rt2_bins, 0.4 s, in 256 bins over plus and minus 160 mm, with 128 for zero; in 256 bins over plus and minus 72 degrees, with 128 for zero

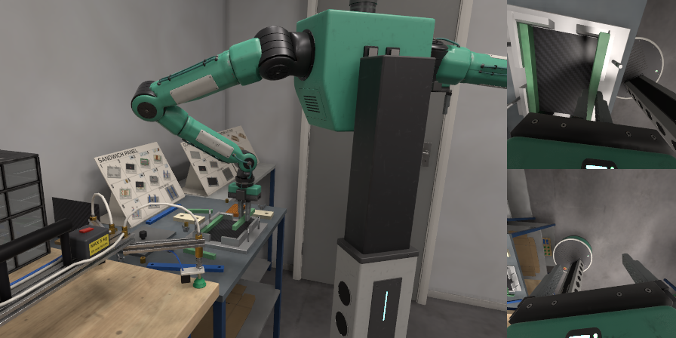R 284 -488 462, 0 0 -100, -35 -94 0, 110. L 280 270 79, -1 0 -100, -58 -81 0, 13. Base. Camera -882 582 550, 93 -28 -24, -28 -96 2

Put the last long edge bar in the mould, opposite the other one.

0 128 128 128 128 128 128 0 127 128 117 128 128 129 254 128 128 128
